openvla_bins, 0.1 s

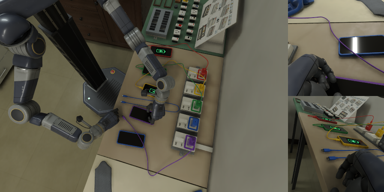R -186 107 941, 7 -9 99, 76 -64 -11, 8, tips 17 30 105, 18 64 107, 6 43 75, -10 40 66, -22 40 59. L 23 105 890, -41 25 88, -18 -96 19, 11, tips 17 -29 106, 18 -65 108, 7 -44 74, -10 -41 66, -21 -39 59. Base. Camera 920, -4 -36 -93

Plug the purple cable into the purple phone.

128 131 126 126 127 131 23 128 128 129 128 128 128 128 128 128 128 128 128 128 128 128 128 128 128 128 128 128 29 128 128 128 128 128 128 128 128 128 128 128 128 128 128 128 128 128 128
